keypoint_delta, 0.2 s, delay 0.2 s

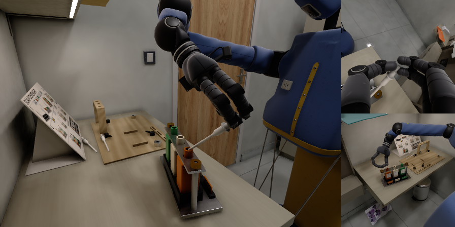R 142 134 346, 54 67 -51, -22 -47 -85, 0, tips 0 -14 158, 15 7 159, -15 8 161. Base. Camera 401, 0 31 95, 100 0 0

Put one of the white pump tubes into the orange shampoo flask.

R487505511501502503499498496t500501499i500500500m500496498 B500500500
